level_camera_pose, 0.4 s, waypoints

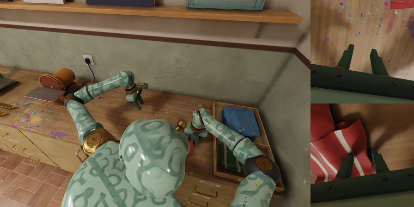R 195 716 451, -6 100 2, 97 7 -24, 42. L -98 614 641, 30 96 1, -26 9 -96, 39. Base. Camera 738, -1 68 73, 100 1 0
R549679363494600502597507476042 L476654410530596501474509404039 B500500500

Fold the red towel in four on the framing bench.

R549682363
